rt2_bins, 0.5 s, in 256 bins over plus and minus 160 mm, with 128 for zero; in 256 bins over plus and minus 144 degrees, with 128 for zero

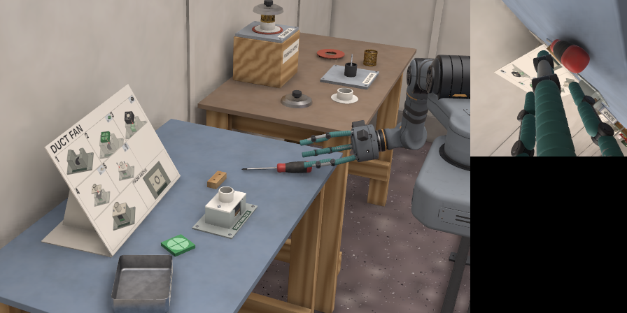R 534 -368 882, 89 39 -21, -19 -9 -98, 58. Base. Camera 2 1384 1792, 35 -82 -45, -91 -40 2

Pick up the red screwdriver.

0 129 126 119 128 127 128 140 128 128 128
